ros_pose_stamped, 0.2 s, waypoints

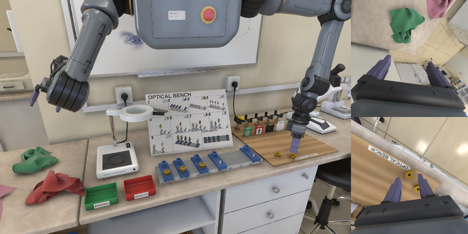R -32 -495 66, 0 0 -100, -76 65 0, 44. L 191 592 257, 0 57 -82, -48 72 50, 94. Base. Camera -766 142 562, 91 -13 -39, -14 -99 -2
right_pose: {position: {x: -0.0318, y: -0.4949, z: 0.0657}, orientation: {x: 0.421, y: -0.907, z: 0.001, w: 0.001}}
right_gripper: {position: 0.0440}
left_pose: {position: {x: 0.1908, y: 0.5918, z: 0.2568}, orientation: {x: -0.235, y: 0.925, z: 0.289, w: 0.073}}
left_gripper: {position: 0.0940}
base: {forward: 0.0000, left: 0.0000, turn_left: 0.000}

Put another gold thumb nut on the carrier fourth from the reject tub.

right_pose: {position: {x: -0.0318, y: -0.4949, z: 0.0492}, orientation: {x: 0.421, y: -0.907, z: 0.001, w: 0.001}}
base: {forward: -0.0001, left: 0.0001, turn_left: 0.000}
